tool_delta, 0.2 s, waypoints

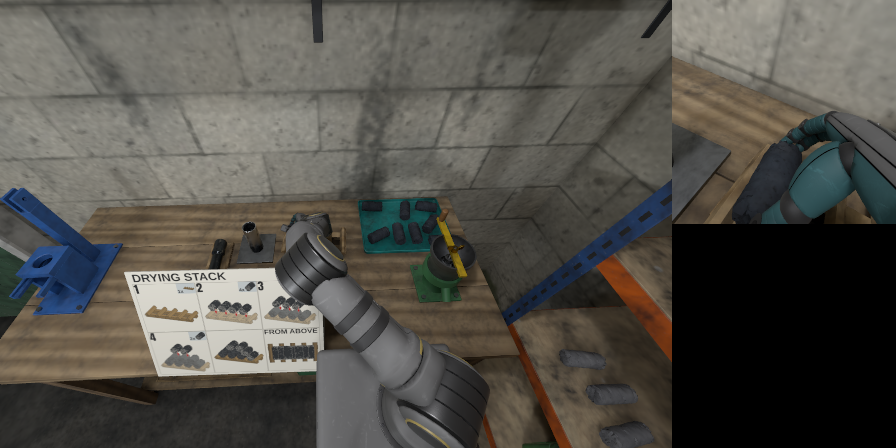R -148 702 555, -48 88 0, -1 0 100, 81, tips 12 -13 102, 18 80 105, 2 80 105. Base. Head -3 50. Camera 760, 0 77 64, 100 0 0

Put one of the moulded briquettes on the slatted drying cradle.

R498501506500500500485t499508502i500486501m500487500 B500500500 E500500
